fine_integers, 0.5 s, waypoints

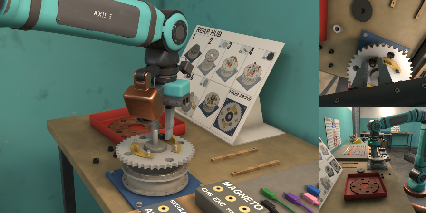R 563 203 104, 0 0 -100, 57 -82 0, 23. Base. Camera 180 -513 438, 44 84 -32, 89 -46 0
56264,20256,10362,-29971,-9416,59,2272,0,0,0

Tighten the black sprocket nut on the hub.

56237,20269,10601,-19530,-24614,96,1829,-4,-13,-2
